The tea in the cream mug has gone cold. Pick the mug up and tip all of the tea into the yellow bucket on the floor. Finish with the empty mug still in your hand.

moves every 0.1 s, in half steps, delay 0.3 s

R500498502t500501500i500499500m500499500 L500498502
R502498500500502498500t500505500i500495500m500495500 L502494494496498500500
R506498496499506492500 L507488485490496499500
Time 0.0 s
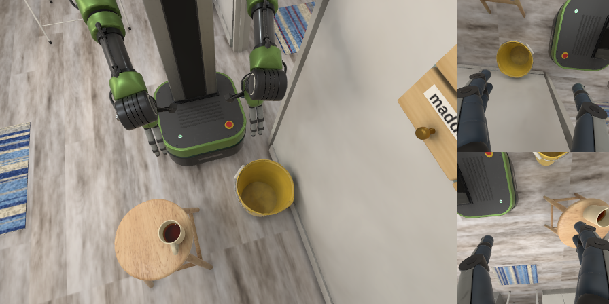C566 R446678347500600500527500404126t500425646i512574647m488574647e420588403 L521675364500600500473500596126t500575645i512426647m488426647e522587427

R513494491497514484500t500504500i500496500m500496500 L521472466478492498500
R521490484496522472500t500504500i500496500m500496500 L534450445464488497500
R526484472495532461500t500506502i500496501m500496501 L548422428450484494500
R531476460494540451500t500502500i500498500m500498500 L561398417441482491500
R530464446490546447500t500506501i500496501m500496501 L569378419437480491500
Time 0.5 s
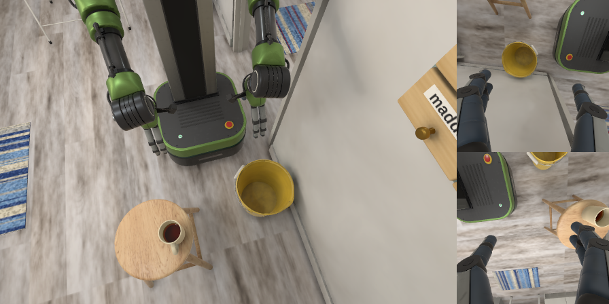C566 R448677345507600499521497402119t500431646i512567647m488567647e419588403 L524671359501600490469510595126t500575645i512426647m488426647e522587430

R529454438488548445500t500498499i500502499m500502499 L572364427435480489500
R522444429486550445500t500503500i500497500m500497500 L573354440437480487500
R512434423484552445500t500497499i500501499m500501499 L572346454439480487500
R500426418482552446500 L569340467441480485500
R489420415480552446500 L566338479443482485500
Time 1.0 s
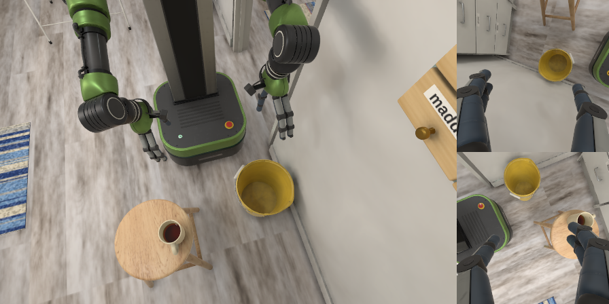C566 R455670334540591485488490401112t500435646i512564647m488564647e417588405 L537647342511586450459549577126t500575645i512426647m488426647e522588441

R477412412480552448500 L563334491445482484500
R465406411478554448500i500501500m500501500 L560332501445482484500
R451400412478554450500 L555334512449482484500
R440398417476552452500 L548336522451484484500
R435404429477548458500 L540350527457486485500
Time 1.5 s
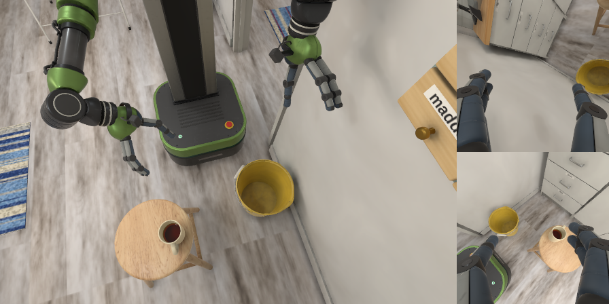C566 R454653316559568456449490415114t500433646i512565647m488565647e415588408 L551613336526559424457578546126t500575645i512426647m488426647e519588450

R438416443481540464500 L532370529463488487500
R449434458484532473500 L522400524471490490500
R462454471490522479500 L517430519479494492500
R475472482493514487500 L509456513486496495500
hold
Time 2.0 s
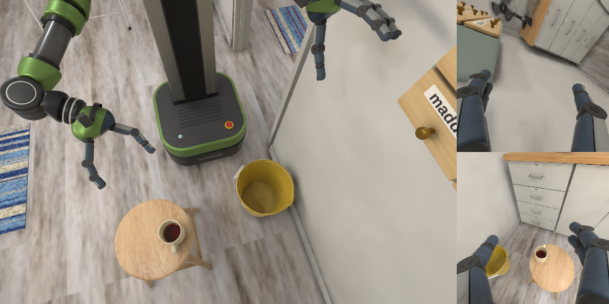C566 R442635301557543430423498436115t500433646i512566647m488566647e414589411 L560583340538532413462591517126t500575645i512426647m488426647e516588457

hold
R498496502
hold
hold
hold
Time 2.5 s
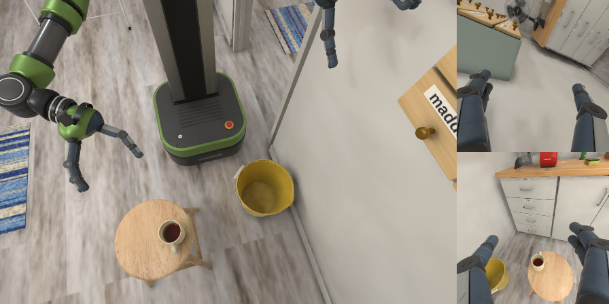C566 R438631298554538425419500441115t500433646i512566647m488566647e414589411 L561578342540526412464593511126t500575645i512426647m488426647e515588459

hold
hold
R502498504 L500498504
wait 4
R500502502 L500502502
R500506502e500508500 L500506502e500508498
R500514502e500516500 L500514502e500516498
R500524502e500526500 L500524502e500526498
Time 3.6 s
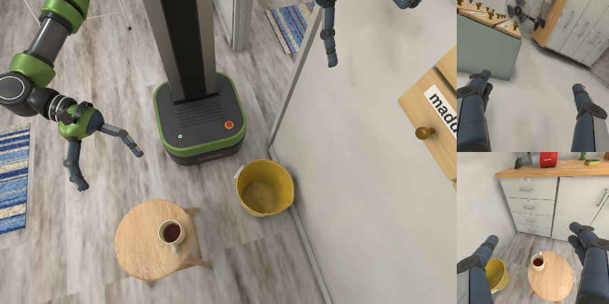C566 R439631299554538425419500441115t500433646i512566647m488566647e414589411 L561578342540526412464593511126t500575645i512426647m488426647e515587459

R500532502e500534500 L502532502e500536498
R500542502e500544500 L502542502e500544498
R500550502e500550498 L500550502e500550500
R500558502e500554498 L500558502e500552502
R500564502e498554496 L500564502e498554506
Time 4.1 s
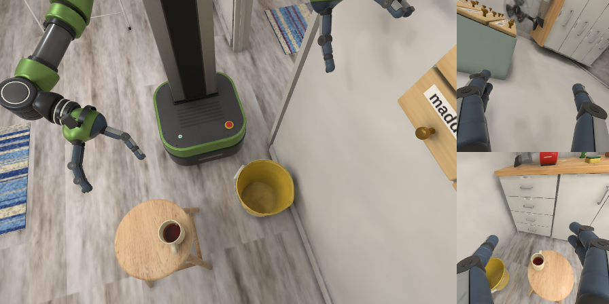C566 R439636299554538425419500441115t500433646i512566647m488566647e414594411 L561583342540526412464593511126t500575645i512426647m488426647e515593459

R500562500e498554496 L500564502e498554504
R500556500e500554498 L500558502e500554502
R500552502e500554500 L500554502e500554500
R500552502e500554500 L500552502e500554500
R500554502e500554500 L500554502e500554500
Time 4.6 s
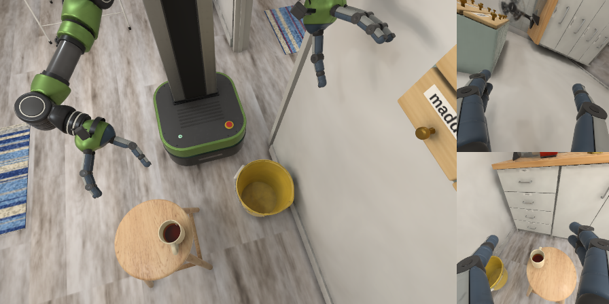C566 R439649299554538425419500441115t500433646i512566647m488566647e414605411 L561596342540526412464593511126t500575645i512426647m488426647e515604460

R500552502e500554500 L500552502e500554498
R500554502e500554500 L500554502e500554500
R500552502e500554500 L500552502e500554498
R500552502e500554500 L500550502e500554498
R500550502e500554500 L500550502e500554498
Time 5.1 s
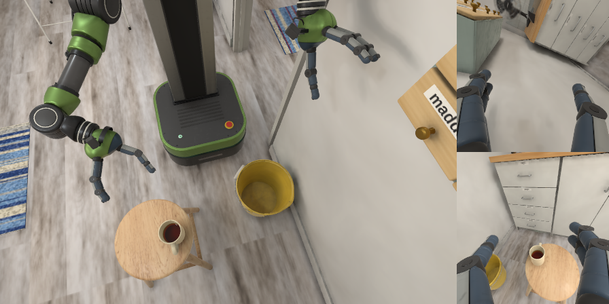C566 R439660299554538425419500441115t500433646i512566647m488566647e414616411 L561607342540526412464593511126t500575645i512426647m488426647e515615460

R500552502e500554500 L500552502e500554500
R500552502e500554500 L500554502e500554500
R500552502e500554500 L500554502e500554500
R500552502e500554500 L500552502e500554498
R500552502e500554500 L500550502e500554498
